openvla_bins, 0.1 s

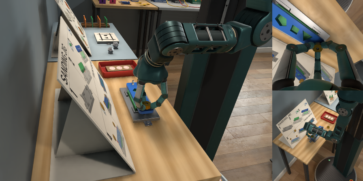R 32 42 674, -9 86 51, 40 50 -77, 21, tips 0 -19 150, 16 9 150, -16 9 150. Base. Camera 432, 9 -86 -51

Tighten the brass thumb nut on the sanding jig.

128 128 128 125 151 142 29 128 121 134 136 133 139 120 132 139 128 128 128
